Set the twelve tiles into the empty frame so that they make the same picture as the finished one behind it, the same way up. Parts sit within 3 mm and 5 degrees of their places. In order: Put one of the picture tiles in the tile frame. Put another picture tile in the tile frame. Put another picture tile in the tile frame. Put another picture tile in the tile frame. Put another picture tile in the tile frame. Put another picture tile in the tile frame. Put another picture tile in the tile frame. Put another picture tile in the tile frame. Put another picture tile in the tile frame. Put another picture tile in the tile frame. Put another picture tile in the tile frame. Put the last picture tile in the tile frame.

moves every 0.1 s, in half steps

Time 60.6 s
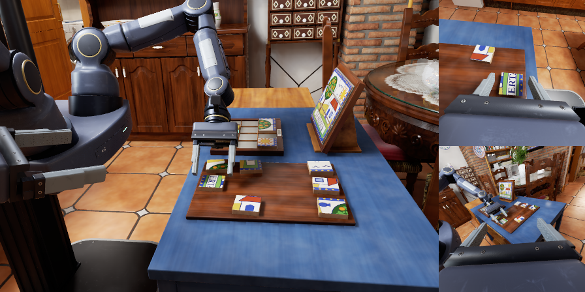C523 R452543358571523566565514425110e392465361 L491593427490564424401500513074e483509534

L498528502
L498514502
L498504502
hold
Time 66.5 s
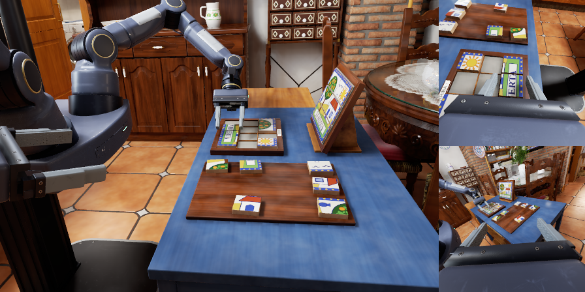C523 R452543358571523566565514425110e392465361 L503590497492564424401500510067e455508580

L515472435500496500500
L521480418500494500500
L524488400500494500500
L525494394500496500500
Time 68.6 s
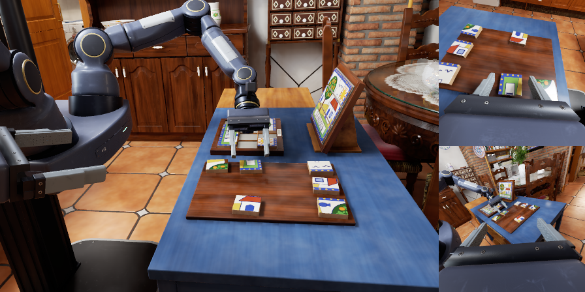C523 R452543358571523566565514425110e392465361 L516590447500564423400500501074e479511548

hold
L500516502
L500532500500502500500
L500530500
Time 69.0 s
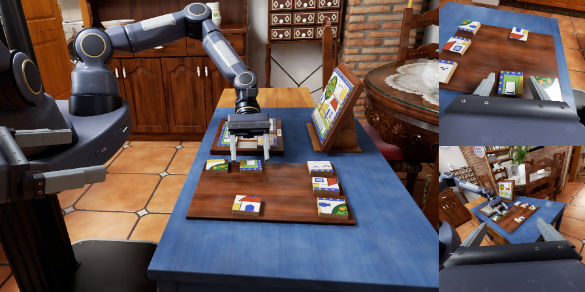C523 R452543358571523566565514425110e392465361 L516595447499564423400500502074e480514547

L498514500
L498504502
hold
hold
L500498500500500500472
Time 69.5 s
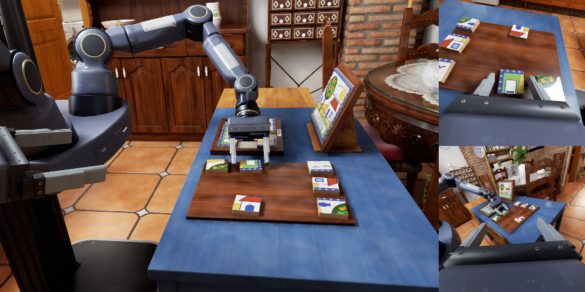C523 R452543358571523566565514425110e392465361 L516596447499564423400500502074e480516547

hold
L498498502
hold
hold
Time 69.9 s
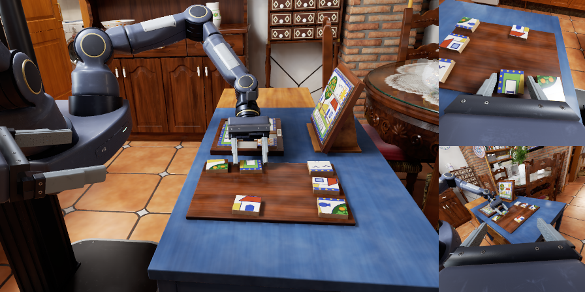C523 R452543358571523566565514425110e392465361 L516596447499564424400500502058e480516547

hold
L500494500
L500478502498492500500
L500460502498482500500
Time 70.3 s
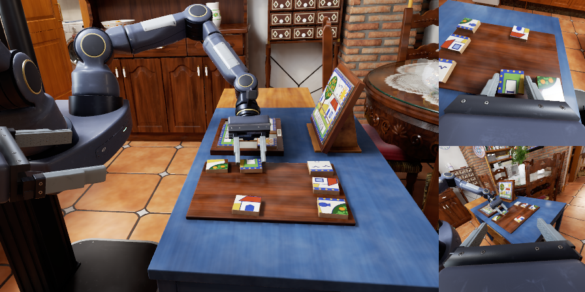C523 R453543358571523566565514425110e392465361 L516595447501564423400500499055e480514547

L497456510500472500500
L498460516500466500500
L497470526500462500500
L497480532500462500500
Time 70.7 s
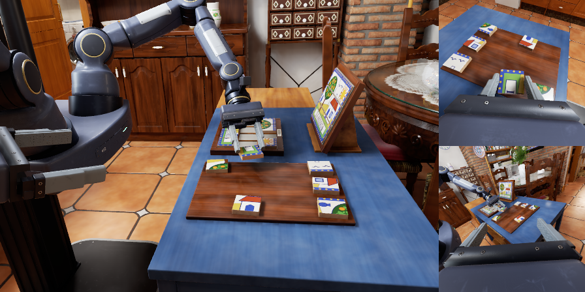C523 R452543358571523566565514425110e392465361 L516587450519564426403500475055e476502549

L496488536500462500500
L498492540500462500500
L496494542500462500500
L495498544500462500500
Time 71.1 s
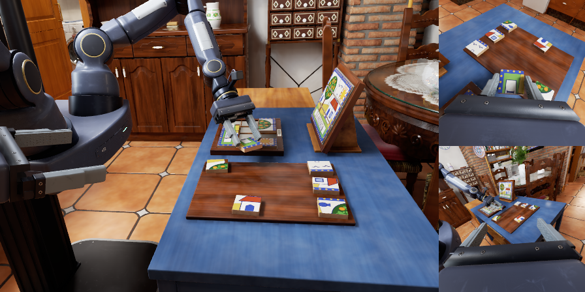C523 R452543358571523566565514425110e392465361 L515585458539564434414500449055e472494551

L496500542500462500500e491476493
L496500540500462500500e493478489
L494498540500462500500e495480487
L496498542500462500500
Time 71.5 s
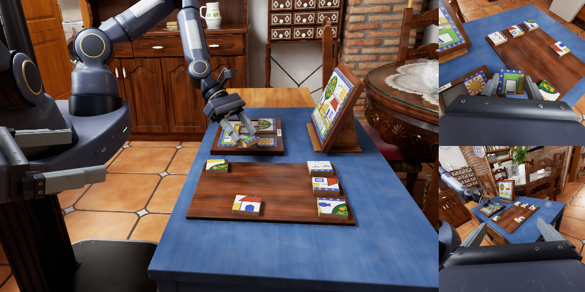C523 R452543358571523566565514425110e392465361 L515585467556564448432500427055e470490550

L496498542500462500500
L494500542500462500500
L494498542500462498500
L496498542500462498500
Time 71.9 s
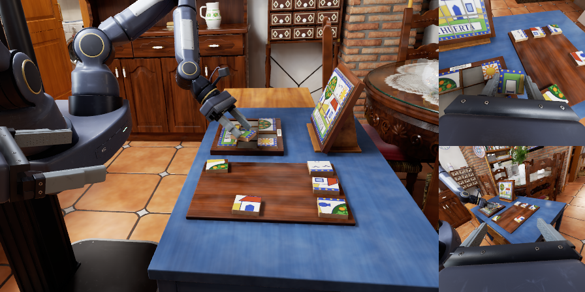C523 R452543358571523566565514425110e392465361 L514585476569564466455500411055e470489548

L496500542500462500500
L494500542500462500500
L494498542500460500500
L494498542500460500500
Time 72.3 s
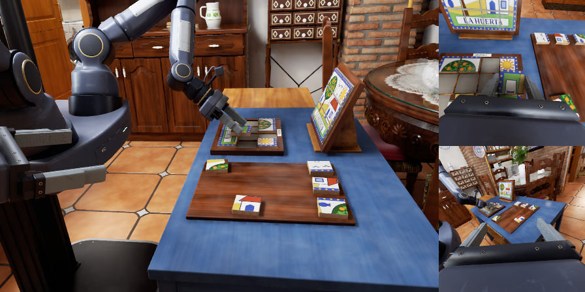C523 R452543358571523566565514425110e392465361 L513585484576564487483500402055e472489545

L496498542500462500500
L496500542500462500500
L494500542500462500500
L494498542500462500500
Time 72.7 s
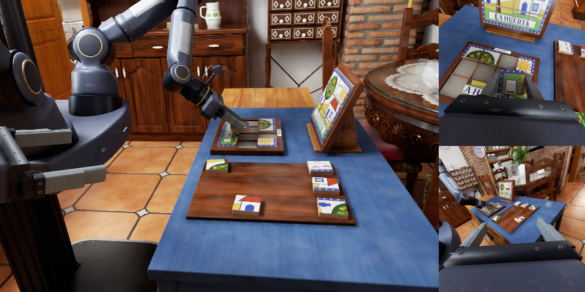C523 R452543358571523566565514425110e392465361 L512585493576564508511500401055e474490541

L494498542500462500500
L494498542500462500500
L494498542500462500500
L491498543500462500500
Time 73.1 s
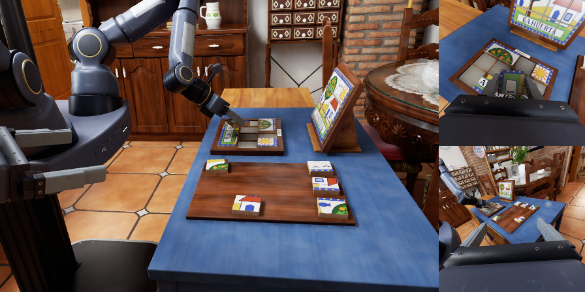C523 R452543358571523566565514425110e392465361 L511585502570564530539500408055e475491539

L492500541500462498500
L494500542500462498500
L494498542500462500500
L491498543500462500500
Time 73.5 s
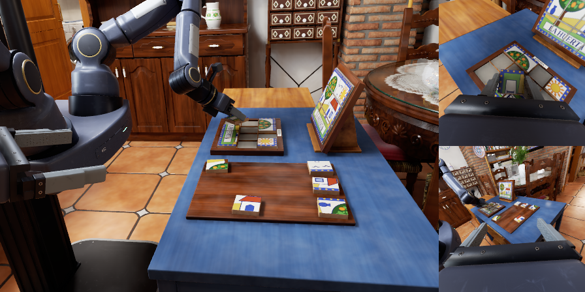C523 R452543358571523566565514425110e392465361 L510585511560564548563500422055e476493539

L491498543500460500500
L492500541500460500500
L492498541500462500500
L492500541500464500500
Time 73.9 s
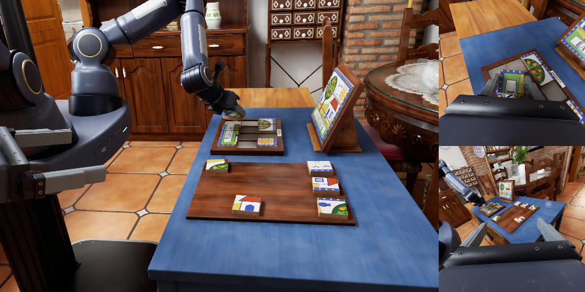C523 R452543358571523566565514425110e392465361 L508585520543564563583500444055e476494540

L494502542500462500500
L494506540500462500500
L492512537500460500500
L491518533500462500500
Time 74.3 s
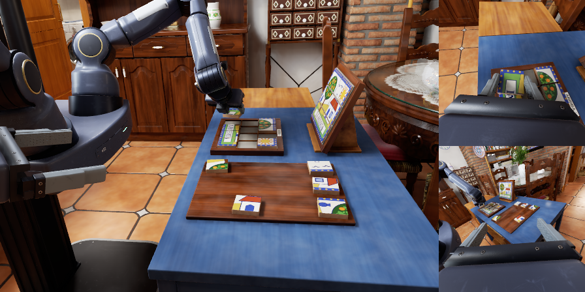C523 R452543358571523566565514425110e392465361 L507586528523564573595500470055e477497541

L493520525500468500500
L496518518500474500500
L497514510500484500500
L497508506
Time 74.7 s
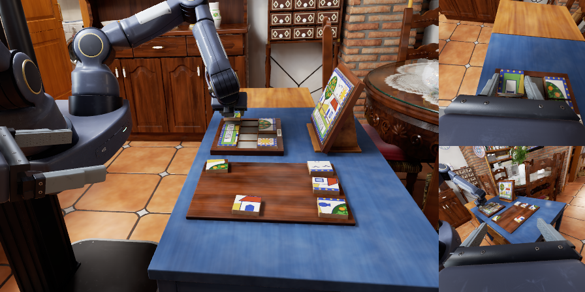C523 R452543358571523566565514425110e392465361 L506591532508564576599500489055e478501542

hold
hold
hold
L500510498
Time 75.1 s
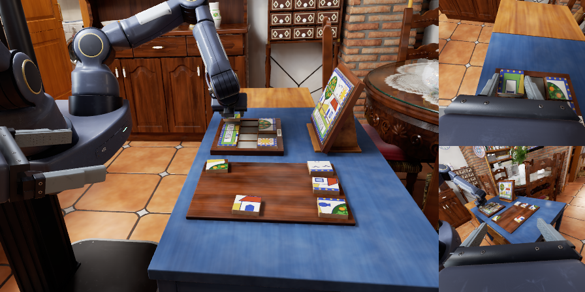C523 R452543358571523566565514425110e392465361 L506591532509564576599500489055e479502542

L500518498
L500520498
L498516500
L498510502
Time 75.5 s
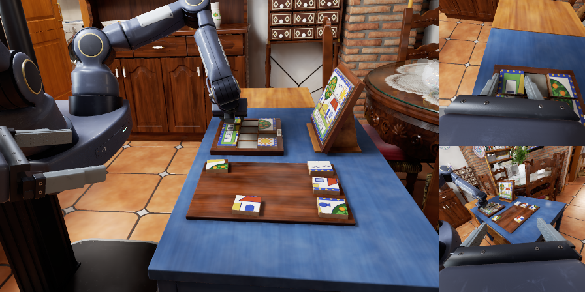C523 R452543358571523566565514425110e392465361 L506595531508564576599500489055e480505541

L498504502500498500510
L500502502500498500507
hold
L500500500
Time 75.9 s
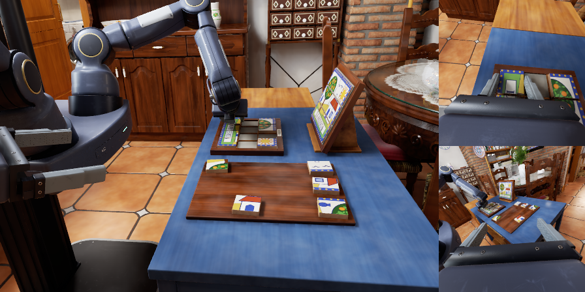C523 R452543358571523566565514425110e392465361 L506596532508564576599501490057e480505540

hold
hold
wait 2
L498480502e495492510
L500462500500502498512
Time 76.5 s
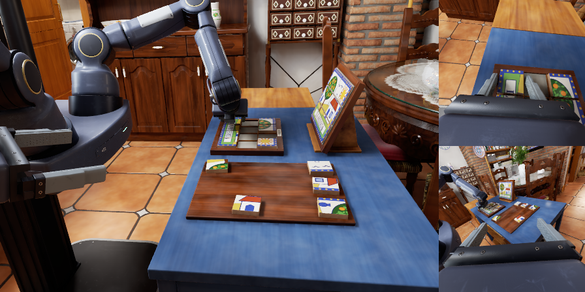C523 R452543358571523566565514425110e392465361 L506594531508564576599500489062e480505541

L507456489500510498500
L517462470500518500500
L529470453502528500500
L538482442502534500500
